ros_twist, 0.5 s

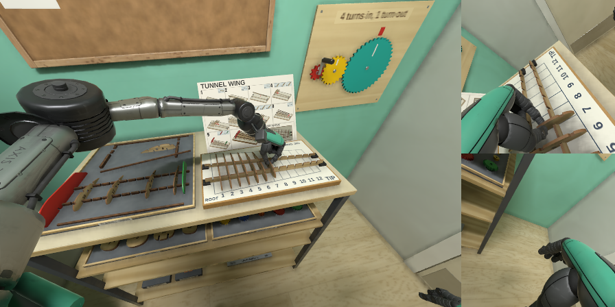R 301 -433 711, 0 0 -100, 100 0 0, 96, tips 15 -12 123, 21 106 124, 4 106 125, -13 107 122, -28 104 102. L 574 12 916, -1 2 -100, -48 88 2, 0, tips 16 -39 124, 17 -54 125, 6 -45 64, -10 -43 57, -22 -41 52. Base. Head 15 30. Camera 155 24 1280, 74 23 -63, 26 -96 -4

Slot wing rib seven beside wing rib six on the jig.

right_twist: {linear: {x: 0.000, y: 0.000, z: 0.000}, angular: {x: 0.00, y: 0.00, z: 0.00}}
right_gripper: {position: 0.096}
right_thumb: {thumb_x: 0.000, thumb_y: 0.000, thumb_z: 0.000}
right_index: {index_x: 0.000, index_y: 0.000, index_z: 0.000}
right_middle: {middle_x: 0.000, middle_y: 0.000, middle_z: 0.000}
right_ring: {ring_x: 0.000, ring_y: 0.000, ring_z: 0.000}
right_little: {little_x: 0.000, little_y: 0.000, little_z: 0.000}
left_twist: {linear: {x: 0.001, y: -0.001, z: -0.016}, angular: {x: 0.00, y: -0.02, z: 0.00}}
left_gripper: {position: 0.000}
left_thumb: {thumb_x: 0.000, thumb_y: 0.000, thumb_z: 0.000}
left_index: {index_x: 0.000, index_y: 0.000, index_z: 0.000}
left_middle: {middle_x: 0.000, middle_y: 0.000, middle_z: 0.000}
left_ring: {ring_x: 0.000, ring_y: 0.000, ring_z: 0.000}
left_little: {little_x: 0.000, little_y: 0.000, little_z: 0.000}
cmd_vel: {linear: {x: 0.000, y: 0.000}, angular: {z: 0.000}}
head: {pan: 0.00, tilt: 0.00}
